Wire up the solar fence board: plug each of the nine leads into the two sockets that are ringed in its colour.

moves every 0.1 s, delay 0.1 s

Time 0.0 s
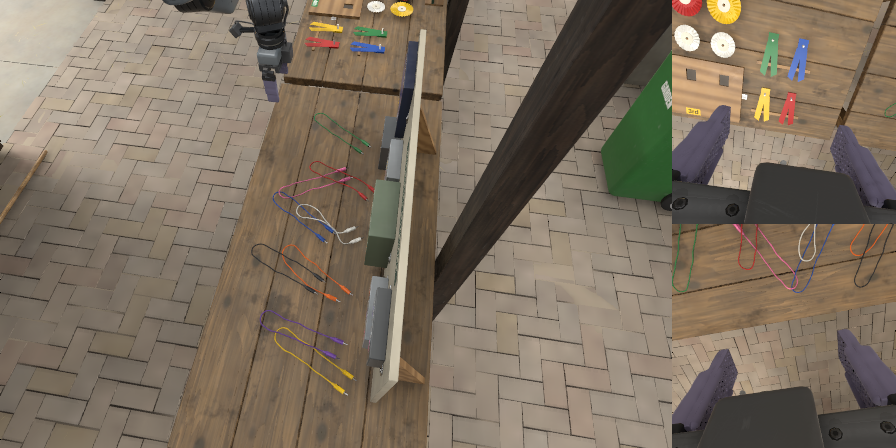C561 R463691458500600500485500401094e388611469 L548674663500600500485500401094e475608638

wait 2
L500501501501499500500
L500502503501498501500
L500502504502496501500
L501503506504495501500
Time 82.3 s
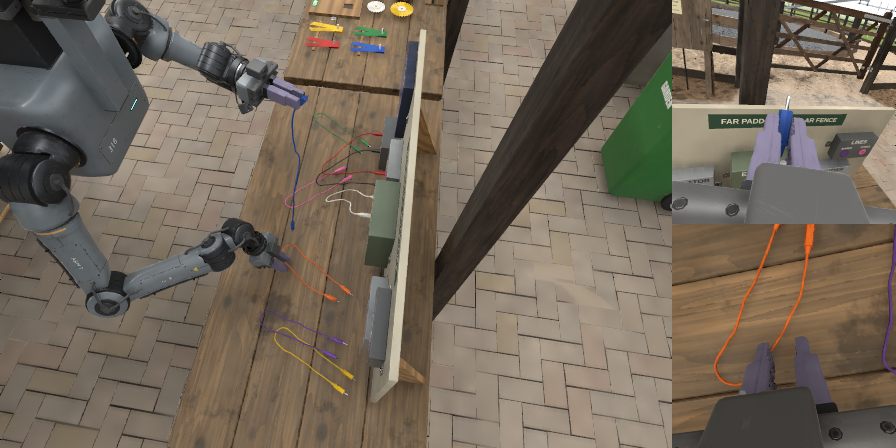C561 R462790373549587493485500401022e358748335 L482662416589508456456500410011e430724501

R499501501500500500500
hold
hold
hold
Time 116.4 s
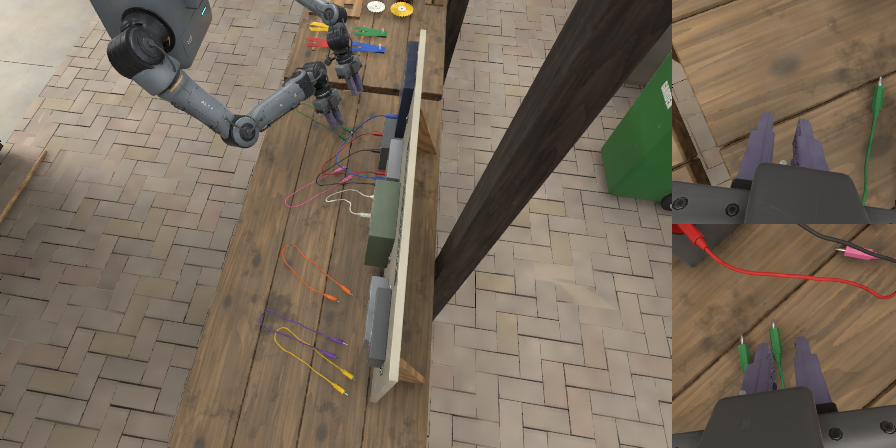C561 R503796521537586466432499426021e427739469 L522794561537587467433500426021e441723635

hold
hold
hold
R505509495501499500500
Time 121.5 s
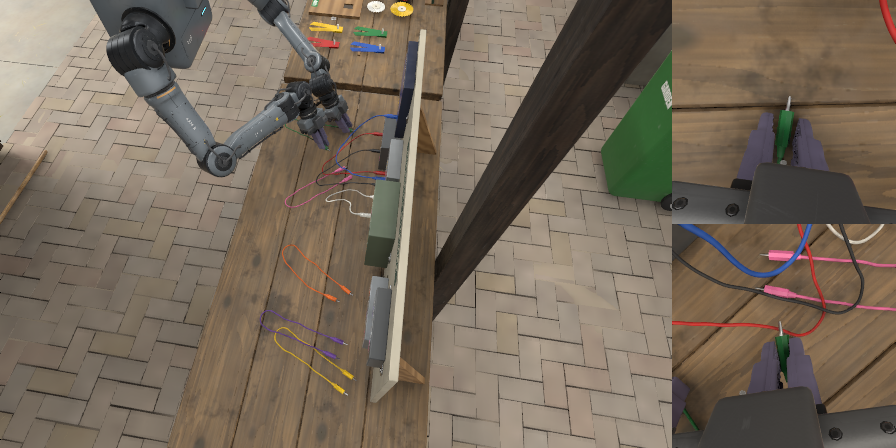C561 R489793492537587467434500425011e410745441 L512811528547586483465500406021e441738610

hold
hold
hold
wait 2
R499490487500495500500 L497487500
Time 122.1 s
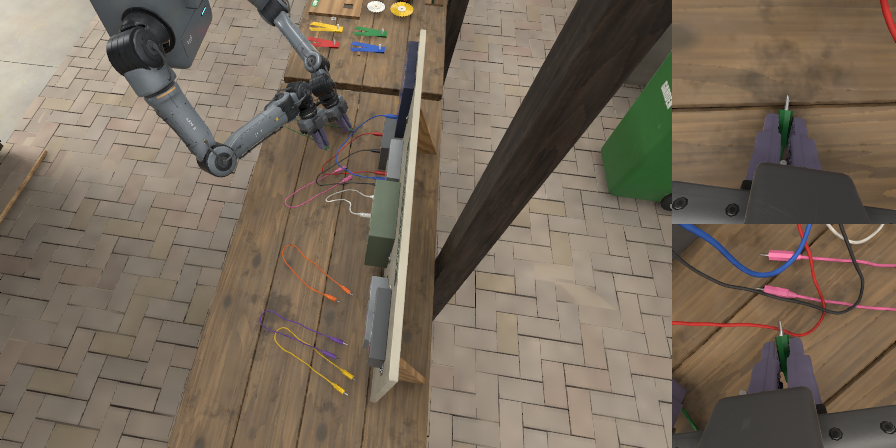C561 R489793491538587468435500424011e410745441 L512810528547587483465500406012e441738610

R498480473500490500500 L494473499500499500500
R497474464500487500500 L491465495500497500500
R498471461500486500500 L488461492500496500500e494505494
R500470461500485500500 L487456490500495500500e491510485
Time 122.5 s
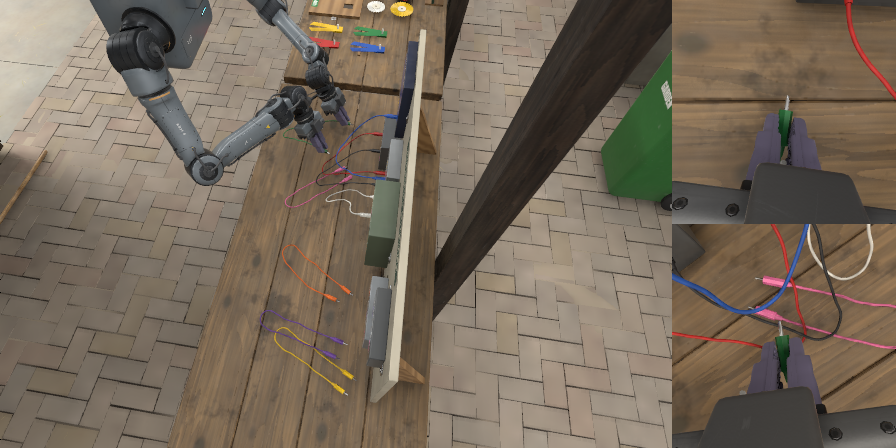C561 R489782477543587475449501414011e397747433 L508796526548586484469500405012e438739611

R503470461499485500500 L487455489500494500500
R509471460499487499500 L486456489501493500500
R515471459499487499500 L486455489501493500500
R519472459499487500500 L487455489500494500500
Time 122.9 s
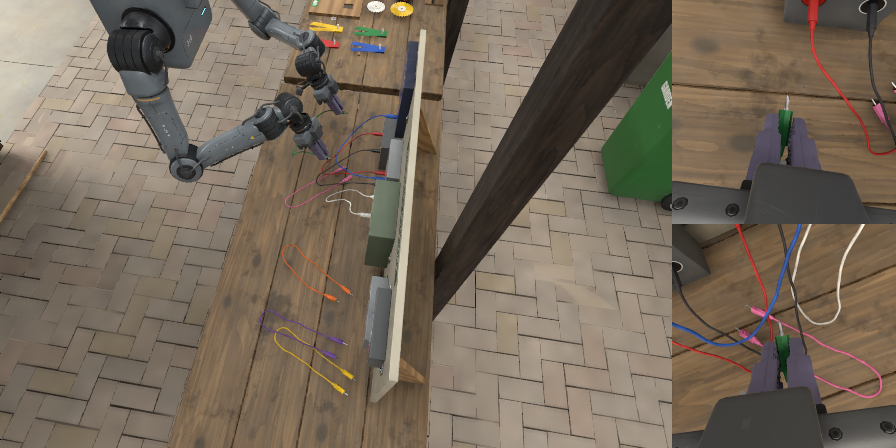C561 R492769460548587485469501405011e385754449 L502776522549586488478500403012e428748594

R519474462499488500500e527502564 L487457491500494500500
R516478469500490500500e534496549 L489464493501494500500
R513483477500492500500e530493531 L492473494501496500500
R508490488e519495513 L495486496
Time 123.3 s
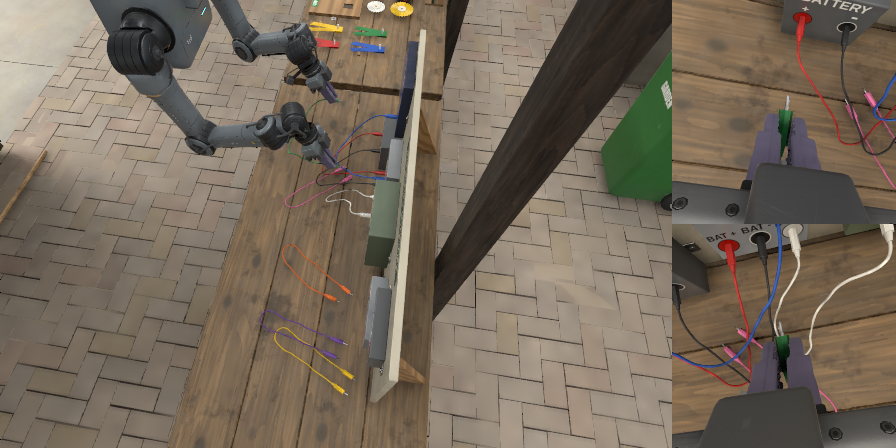C561 R499760445549587493485501401011e397753472 L497760519550586492485500401012e418752574

R504496497499499500500 L498496498500499500500
hold
hold
hold
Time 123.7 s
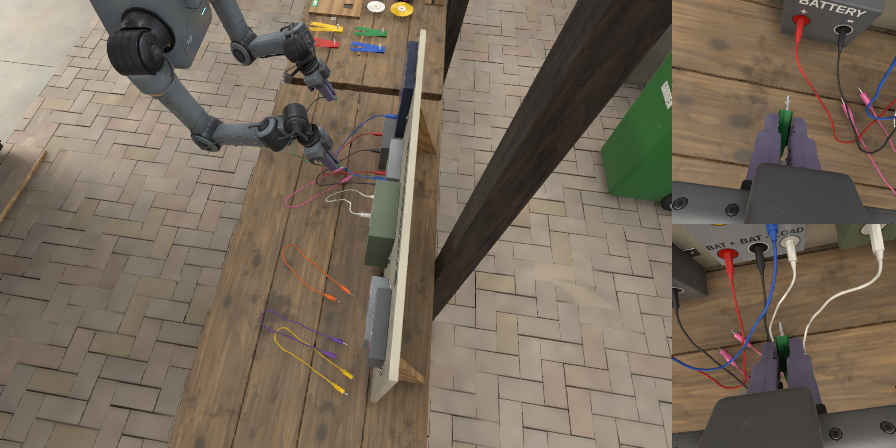C561 R500759444549587493486500401011e399753472 L497759518550586493486500401012e418751573

hold
B500497500
B502491500
B504482500
B505472500
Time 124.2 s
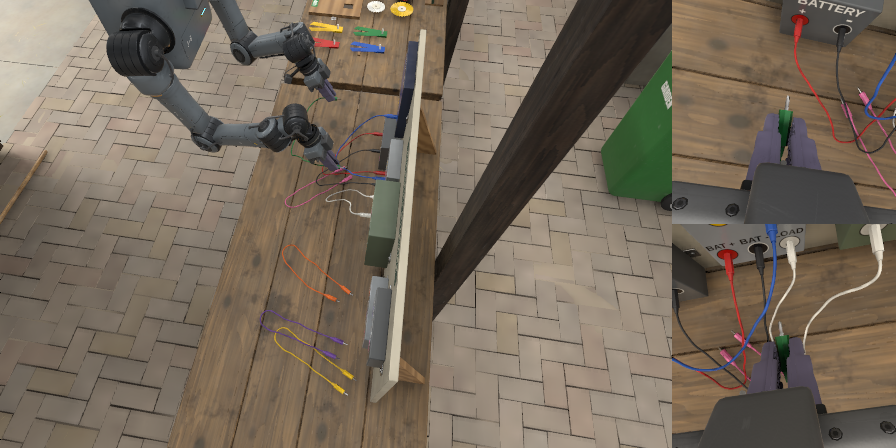C561 R500759442549587493486500401011e399753468 L497759516550586493486500401012e418752569

B507463499
B509455499
B510449499
L501499499 B511444499
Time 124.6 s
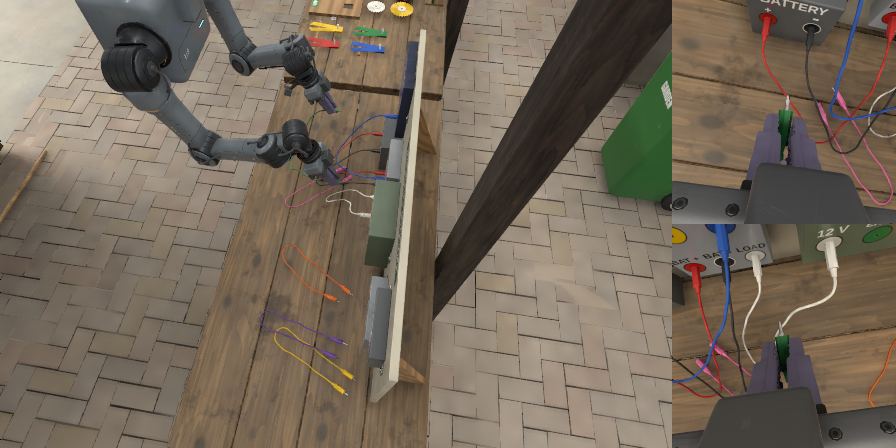C561 R500759424549587493486500401011e400753448 L498759498550586493486500401012e419752549

B512440499
B512436500
B513434500
B513435499
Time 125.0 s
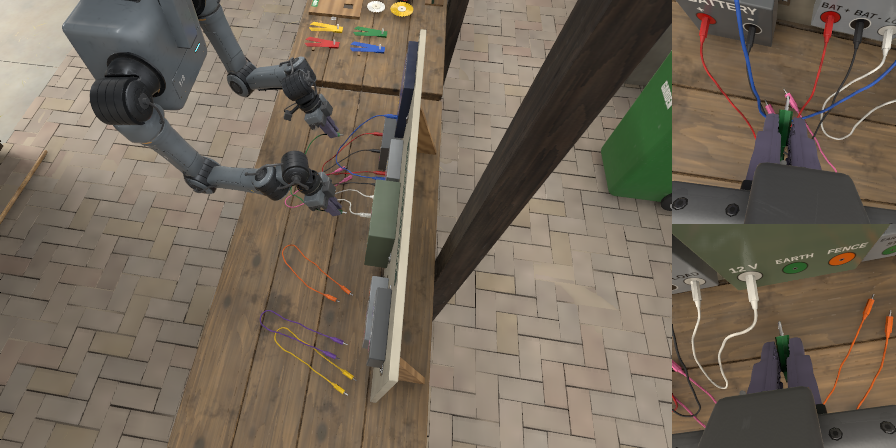C561 R502759392549587493485500401011e401753419 L500759465550586493486500401012e421751521

B512437499
B512439499
B511443499
B510449499
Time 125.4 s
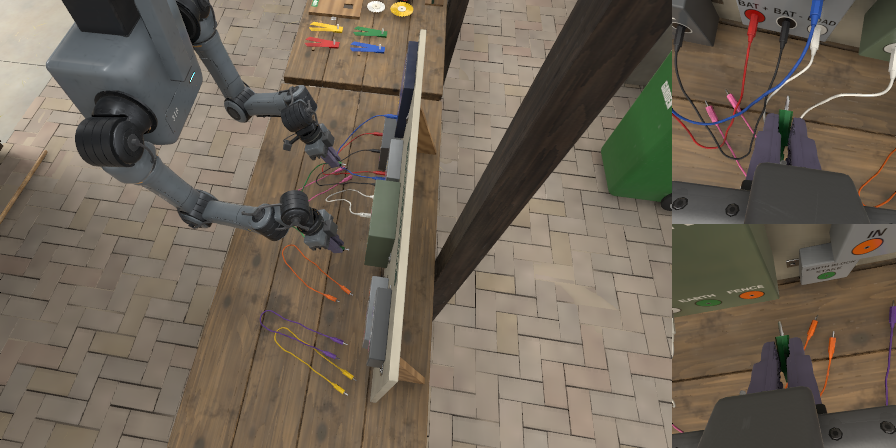C561 R503759363549587492485500401011e402753392 L501759437550586492485500401012e422751493

B509455499
B507463500
B505471500
B504480500
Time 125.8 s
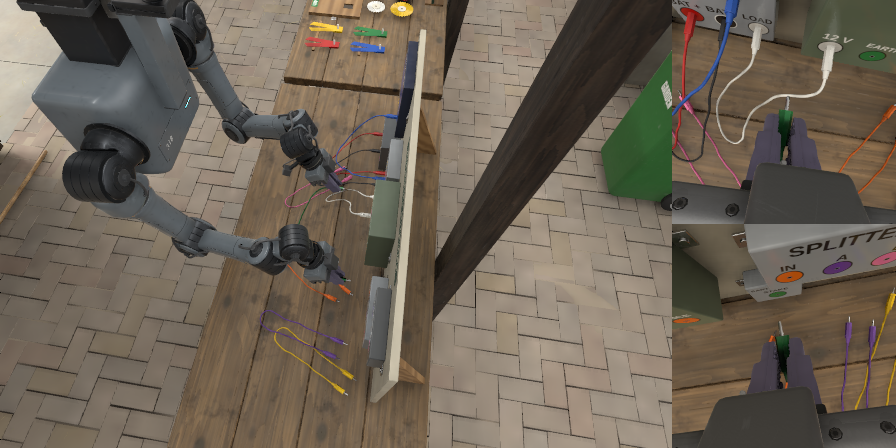C561 R504759346549587492485500401011e403753374 L502759419550586492485500401012e423751475

B502490500
R500500502
hold
hold
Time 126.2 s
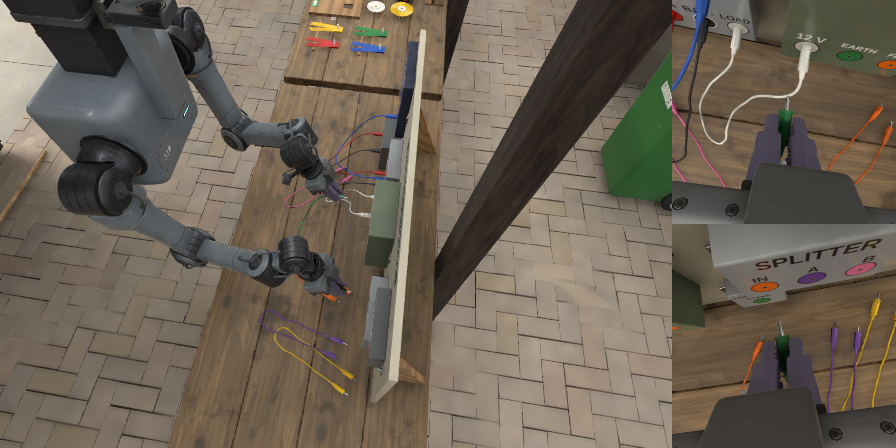C561 R504759343549587493485500401011e403753372 L502759417550586493485500401012e423751472

hold
hold
hold
hold
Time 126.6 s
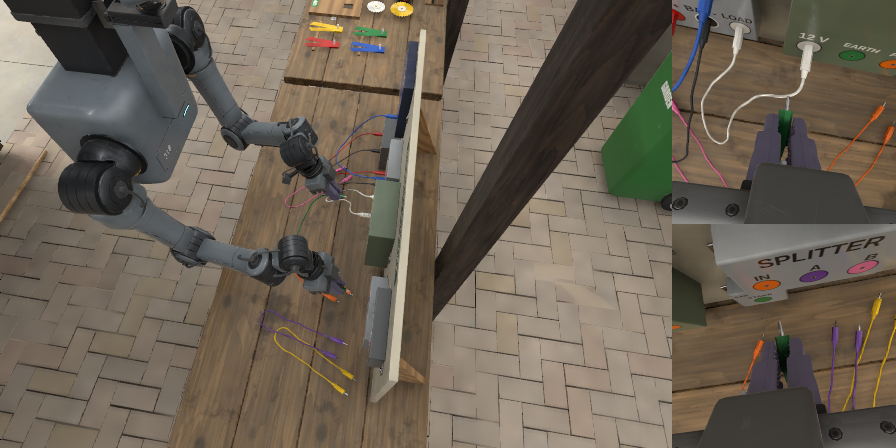C561 R504759344549587492485500401011e403753372 L502759417550586492485500401012e423751473

R499515498 L502505494
R499531495 L504511488
R498541493 L504512487
R498544493 L503509489500501501500
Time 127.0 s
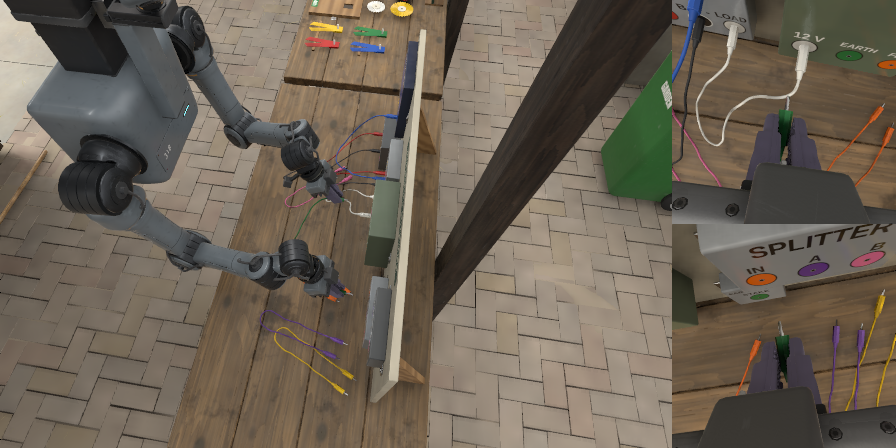C561 R503771342549587492485500401011e397755365 L503763413550586493485500401012e428750475

R498547493
R498545494 L500501498
R498537495
R499528496
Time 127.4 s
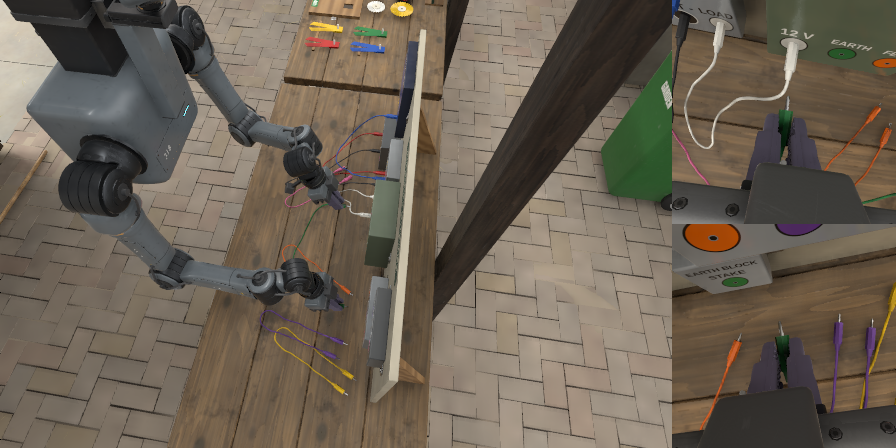C561 R502788339549587492485500401011e388755353 L503764411549587492485500401012e429750475

R500515498500501500500
hold
R499500500500500500500
hold
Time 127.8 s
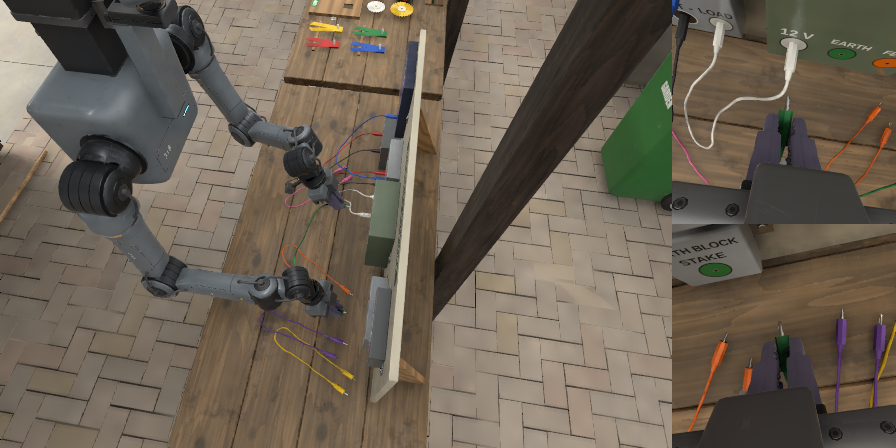C561 R502794338549587492484500401011e387755350 L504764412549587492485500401012e429750475

hold
hold
L505507488
L510514477
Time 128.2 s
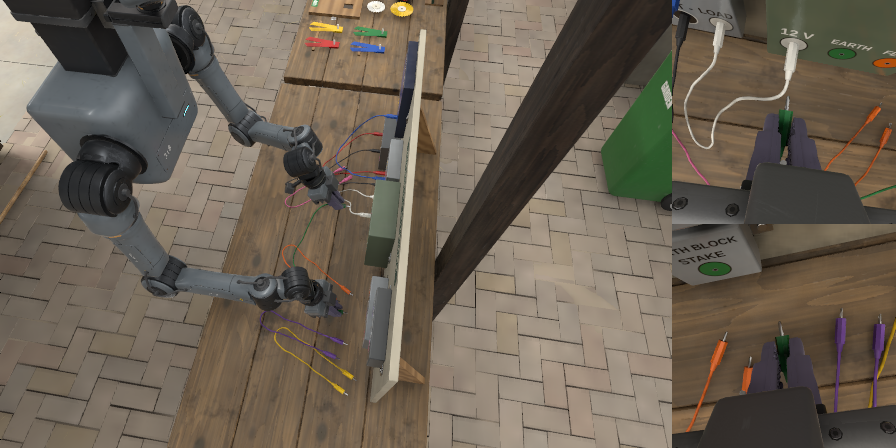C561 R502794338549587492484500401011e387755351 L504765409549587492485500401012e432749476

L514517472
L514518471
R500500500 L515515476
L516510483
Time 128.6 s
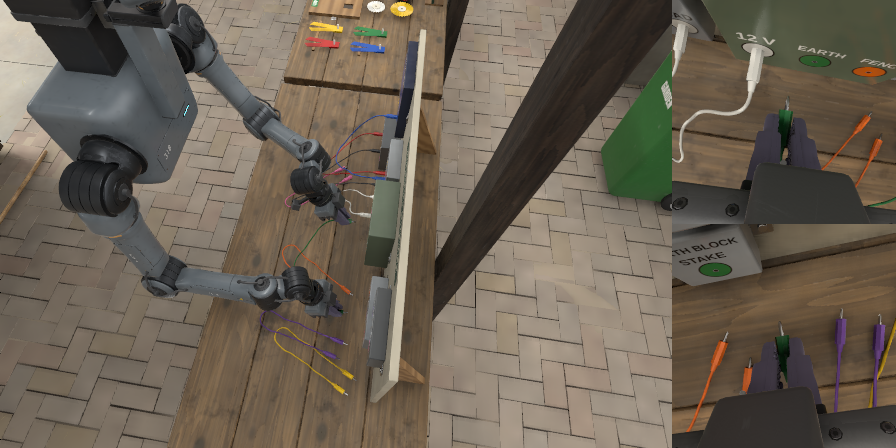C561 R502794338549587492484500401011e387755350 L511773398549587493485501401012e446741476

L515504490
L513500495
L510499498
L508499499
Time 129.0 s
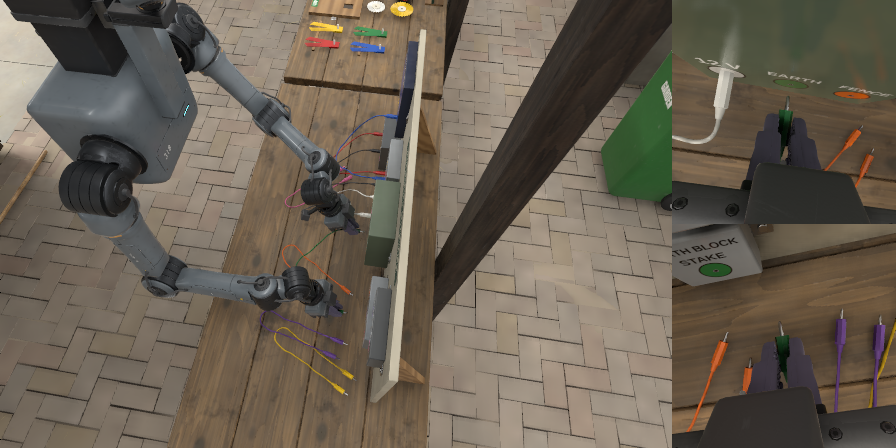C561 R502794338549587492484500401011e387755351 L516774395549587492485500401012e451737474

L508499499500500499500
L508499499
hold
hold
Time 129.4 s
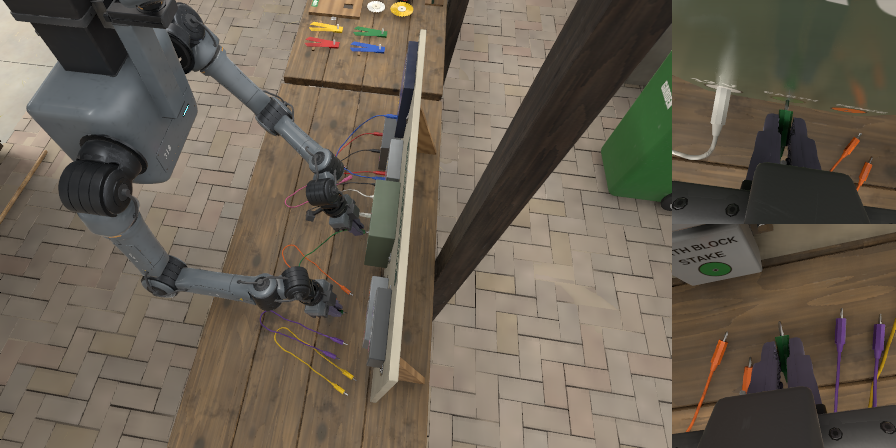C561 R502794338549587492484500401011e387755351 L519774395549587492484500401012e453736474

hold
L507498499499500499500
L512497498499500498500
L513496498
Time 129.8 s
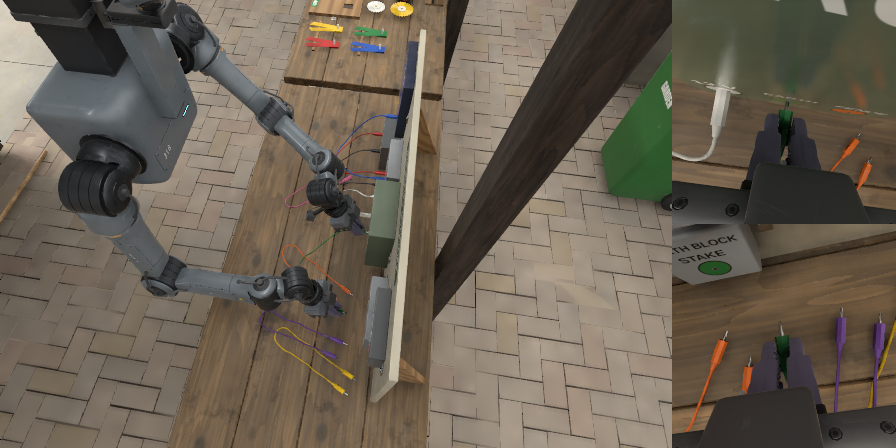C561 R502794338549587492484500401011e387755351 L520774394549587492484500401012e454735474

L513495498499500497500
L515494498
L515494498e511490503
L513494498
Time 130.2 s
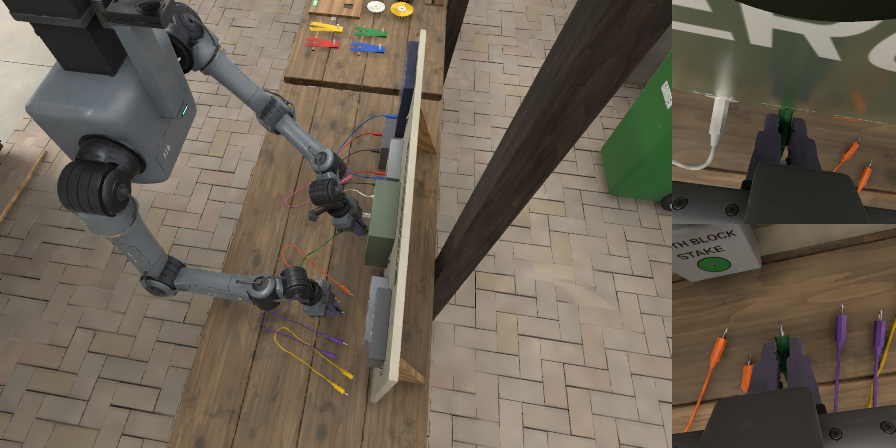C561 R501794338549587492484500401011e387755351 L521773394549587492484500401012e455734473

hold
hold
L508497499499499498500
L503499500
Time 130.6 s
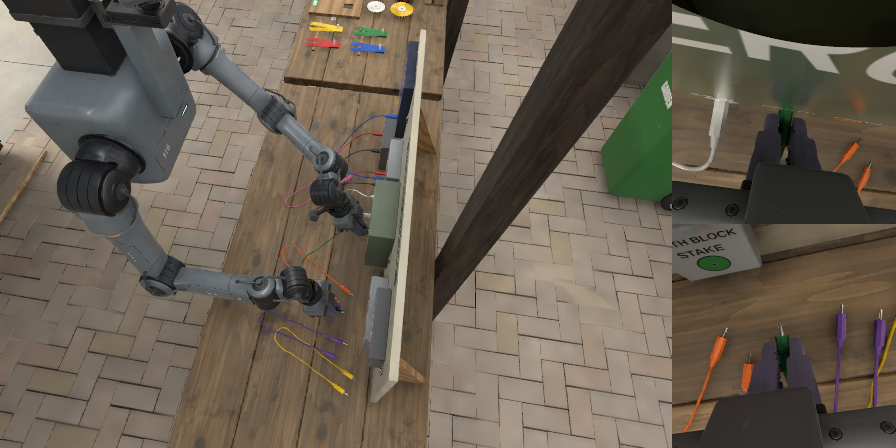C561 R501794338549587492484500401011e387755351 L521773394549587492484500401012e455734473

L500500500500500499500
L499500500
L499500500
hold
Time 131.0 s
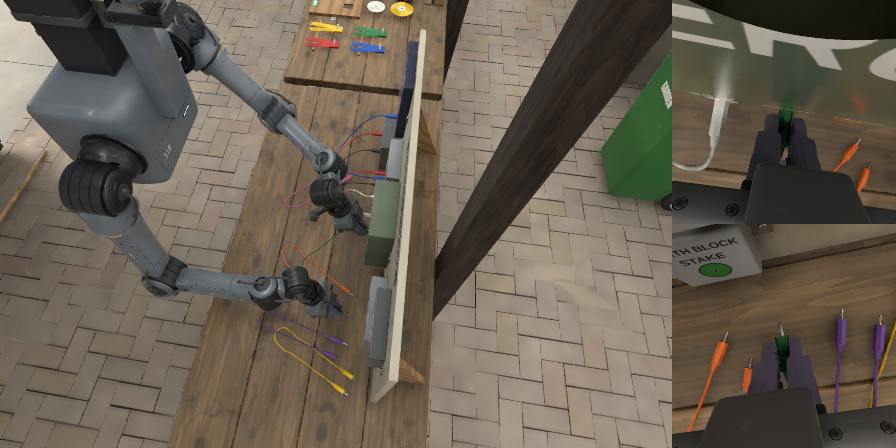C561 R502794338549587492484500401011e387754351 L521774394550586492485500401012e455734474

hold
R509503510 L499500500500500500510
R518506520 L500500500
R522507525
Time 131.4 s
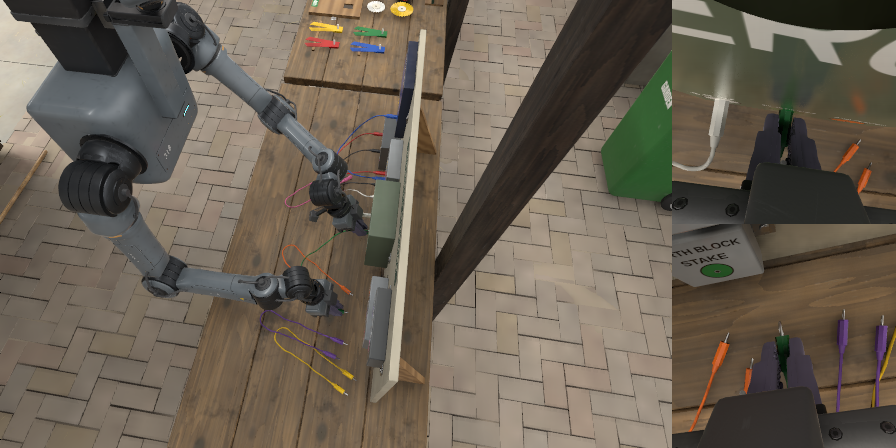C561 R506795343549587492484500401011e390754349 L521774394550586492484500401012e455734474

R523507525 L499499500
R523505518 L492490501
R521502509 L482481504
R516500502 L471480510
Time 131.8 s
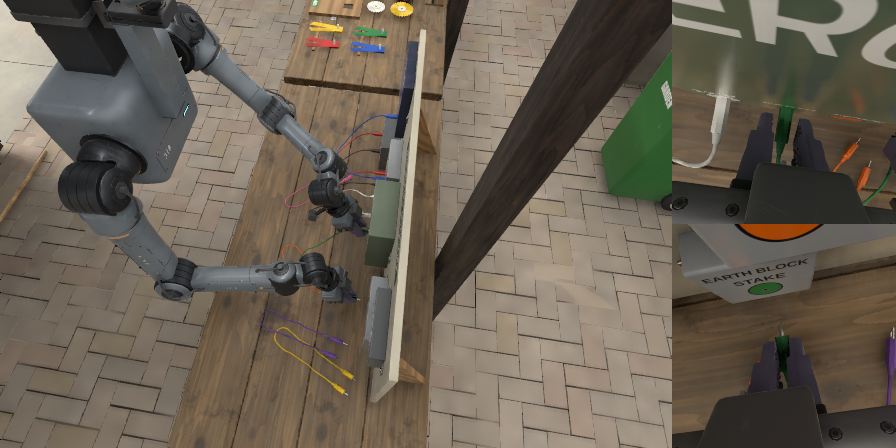C561 R515797350549587492484500401011e399752348 L519770395550586492484500401022e451737473

R511500500 L465484516
R508500499 L467488517
R508499499 L475492514
R508499498 L487495508
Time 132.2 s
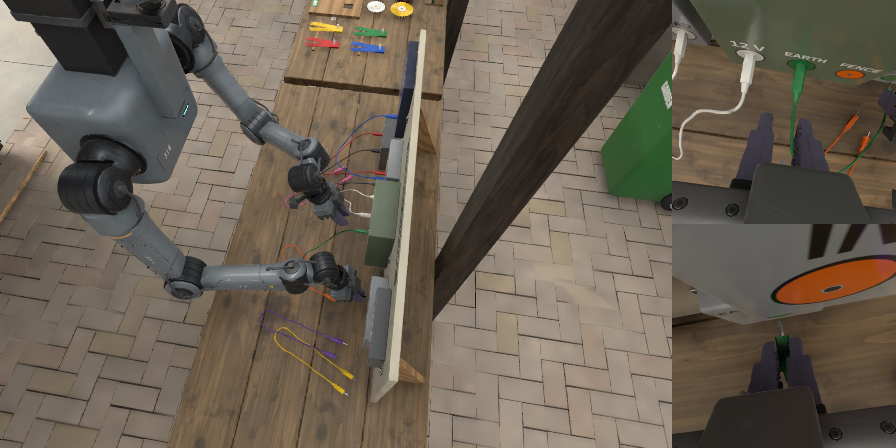C561 R520797350549587492484500401011e404751348 L503763402550586492484500401022e435747472

R507499499
R505499499
hold
hold
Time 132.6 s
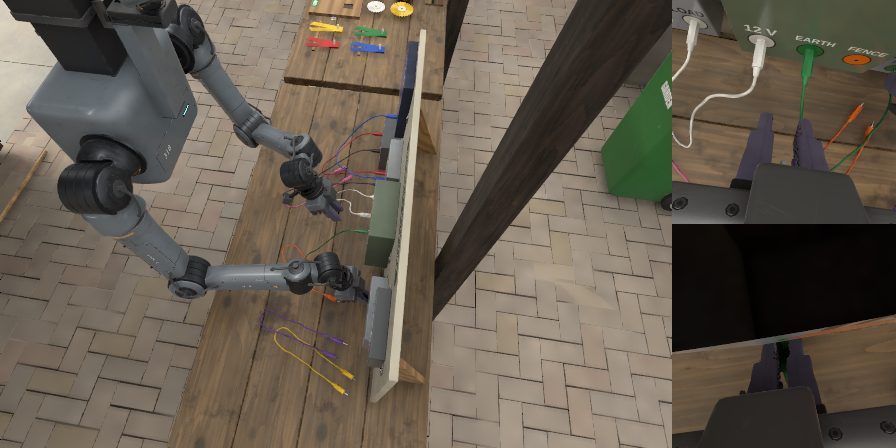C561 R522797350549587492484500401011e406751348 L502763402550586492484500401022e434747472

hold
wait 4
R506498499500500498500
R510497498
R511496498500500498500
